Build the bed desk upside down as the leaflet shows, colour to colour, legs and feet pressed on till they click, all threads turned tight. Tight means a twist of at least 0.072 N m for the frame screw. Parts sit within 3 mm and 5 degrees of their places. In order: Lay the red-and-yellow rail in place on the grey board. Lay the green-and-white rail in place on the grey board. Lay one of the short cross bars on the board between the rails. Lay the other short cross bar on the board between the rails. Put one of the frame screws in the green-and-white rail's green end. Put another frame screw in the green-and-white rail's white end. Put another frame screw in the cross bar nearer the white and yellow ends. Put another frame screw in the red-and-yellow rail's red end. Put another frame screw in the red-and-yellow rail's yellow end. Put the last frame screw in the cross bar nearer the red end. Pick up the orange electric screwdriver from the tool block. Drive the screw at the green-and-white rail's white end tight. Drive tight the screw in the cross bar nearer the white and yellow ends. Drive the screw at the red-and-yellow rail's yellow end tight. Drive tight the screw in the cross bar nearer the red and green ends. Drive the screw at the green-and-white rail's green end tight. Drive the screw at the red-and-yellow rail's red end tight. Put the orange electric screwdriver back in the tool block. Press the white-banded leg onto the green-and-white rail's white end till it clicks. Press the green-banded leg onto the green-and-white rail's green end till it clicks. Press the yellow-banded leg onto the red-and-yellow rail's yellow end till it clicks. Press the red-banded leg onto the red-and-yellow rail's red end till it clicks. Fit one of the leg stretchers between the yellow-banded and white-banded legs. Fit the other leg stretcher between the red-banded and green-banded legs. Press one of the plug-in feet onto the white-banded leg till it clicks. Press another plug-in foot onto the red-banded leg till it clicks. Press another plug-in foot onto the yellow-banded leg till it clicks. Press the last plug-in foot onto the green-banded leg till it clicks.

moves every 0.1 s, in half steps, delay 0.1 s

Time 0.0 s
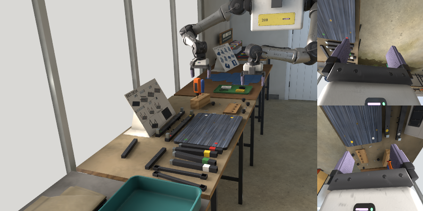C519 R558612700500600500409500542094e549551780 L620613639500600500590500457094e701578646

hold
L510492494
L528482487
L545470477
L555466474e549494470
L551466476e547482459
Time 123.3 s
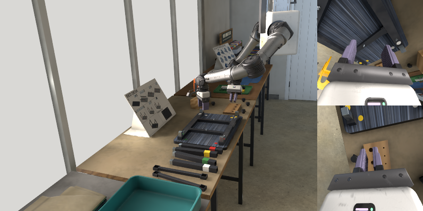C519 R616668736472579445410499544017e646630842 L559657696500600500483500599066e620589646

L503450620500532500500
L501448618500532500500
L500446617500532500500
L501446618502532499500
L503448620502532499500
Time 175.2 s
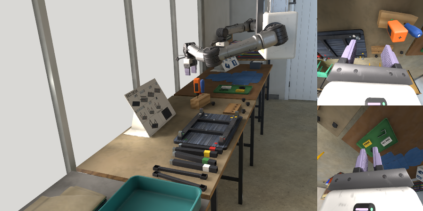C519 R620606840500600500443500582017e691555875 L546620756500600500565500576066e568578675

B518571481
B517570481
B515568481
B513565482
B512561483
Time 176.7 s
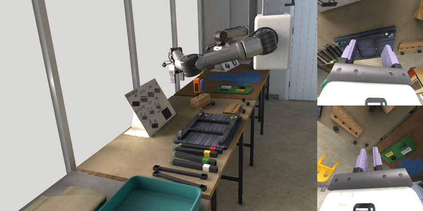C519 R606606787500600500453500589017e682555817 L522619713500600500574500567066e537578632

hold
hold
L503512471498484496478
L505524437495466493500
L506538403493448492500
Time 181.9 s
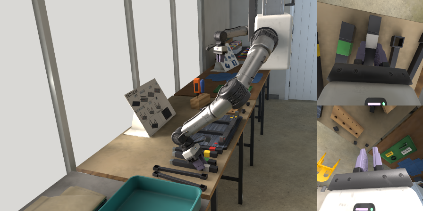C519 R606606787500600500453500589017e682555816 L539687557551582474455500411024e573595548

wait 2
L500472503
L502444514500500503500
L503430544504500508500
L509436579506500512500
L515450609507500516500
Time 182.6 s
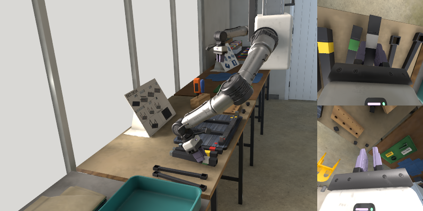C519 R606607786500600500453500589017e682555816 L540675565547585475454499411024e575588542

L515464625511498522500
L517474629512498523500
L517478629514500524500
L516480631514500527500
L514480632516500528500
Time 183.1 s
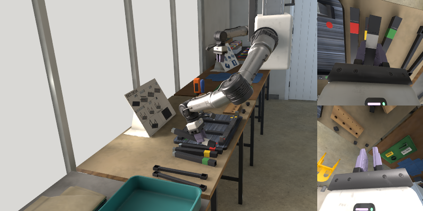C519 R606606787500600500453500589017e682555816 L544667598528595484455499411024e574591544

L516480631515500530500e481532533
L516478631515500530500e477536541
L516476631516500531500e478542546
L514478629518500532500e480550556
L515478628518500532500e481554565
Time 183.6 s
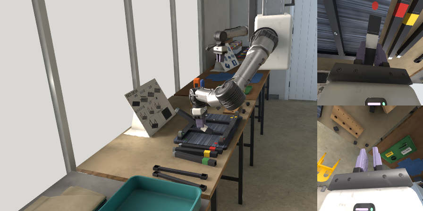C519 R606607787500600500453500589017e682555816 L548662632501600498456498410024e569601555

L516478631518500532500e483558576
L516480631516500534500e485560586
L517484632518500535500e489560594
L518484630518500535500e494558600
L517484632518500535500e499554607
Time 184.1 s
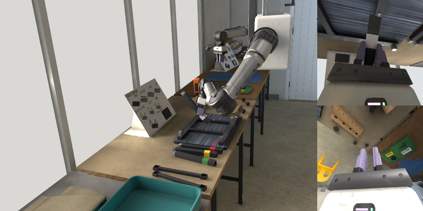C519 R606606787500600500453500589017e682555816 L552657666472595513456499410024e565616578

L516484631518500535500e503548611
L518484630518500535500e507542613
L520484629518500535500e511536614
L518484630518500535500e514528617
L518486630518500535500e517522616
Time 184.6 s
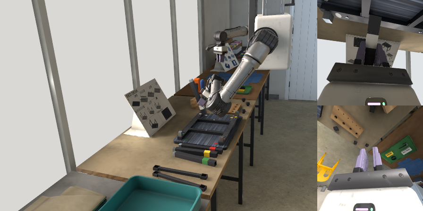C519 R606606786500600500453500589017e682555816 L556653699444579526457499410024e567627608

L521490627516500534500e522514613
L519494613515500530500e524508601
L516500595514500524500e525504584
L509512566509500518500e519504556
L506520538504502511500
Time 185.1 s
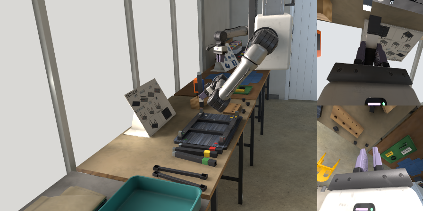C519 R606606787500600500453500589017e682555816 L561652727427559535458501409024e573629632

L502522514
L500518503
L500510500500500500500
hold
hold
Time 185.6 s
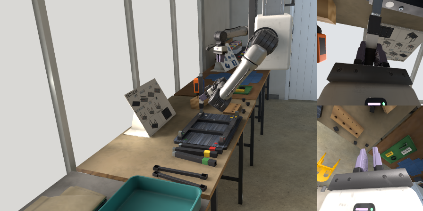C519 R606606787500600500453500589017e682555816 L561656729426557535457500410024e574630633

L498500499
hold
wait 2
L497502500
L496504502
L497508500
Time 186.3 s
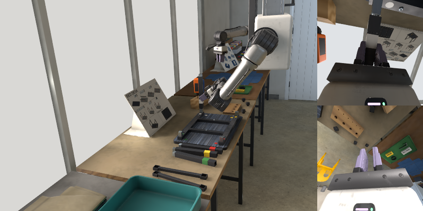C519 R606606787500600500453500589017e682555816 L561656729426558535457500410024e574630633

L500508500
L500510500
L500510500
L500508500
hold
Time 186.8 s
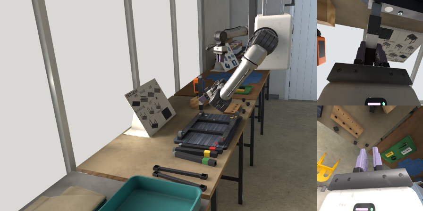C519 R606606787500600500453500589017e682555816 L560659729426557535457500410024e575630633

hold
hold
L500514500
L500528500
L500532500
L499524502500500503500
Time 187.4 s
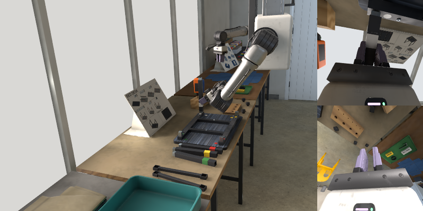C519 R606606787500600500453500589017e682555816 L560664729426558535457500410024e576631633

L497520500e500498503
L496522502500500500500
L494524501
hold
hold
hold
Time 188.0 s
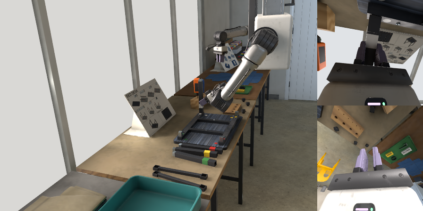C519 R606607786500600500453500589017e682555816 L560664729425556535457500410024e577631633

L498508499
L501498498
L501496498
hold
hold
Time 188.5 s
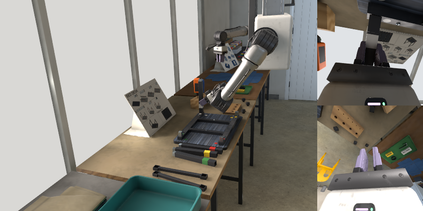C519 R606606787500600500453500589017e682555816 L560664729425556535457500410024e576631633

L501494498
hold
hold
L501498498498500499520
hold
L500500500
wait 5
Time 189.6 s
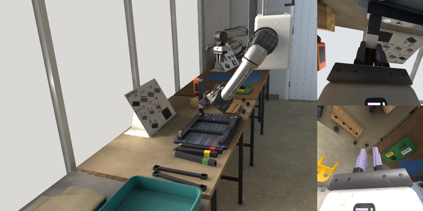C519 R606606787500600500453500589017e682555816 L560664729425556535457500410033e577631633

hold
hold
hold
L522484489
L541470471498500496494
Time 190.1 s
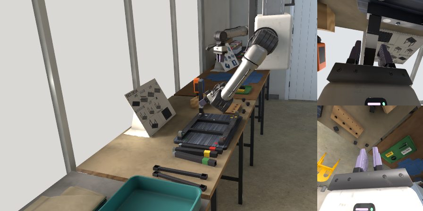C519 R606606787500600500453500589017e682555816 L562663728425557535457500410044e577631633

L539476439494500485500e493506451
L517494406487500474500e481502421
L493510381484500466500e476496396
L480520371481500459500e475490385
L476524370481498457500e474480382
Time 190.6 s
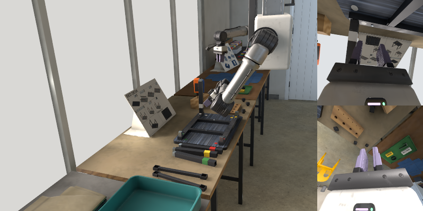C519 R606607786500600500453500589017e682555816 L565662704441576528457500410038e573631612

L473522371481498457500e478472384
L472522369481498457500e480462384
L473522368481500457500e483456387
L473520368481500459500e487450392
L474518369481498459500e491446400
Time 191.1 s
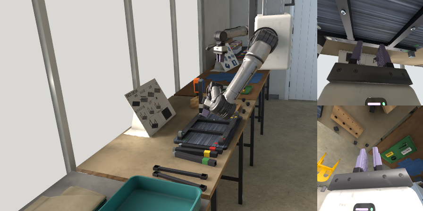C519 R606607786500600500453500589017e682555816 L559667671474596514458502409038e569622583

L476516370481498459500
L476516370481498459500
L476516370481498459500
L474514369480498461500
L476512370480500461500
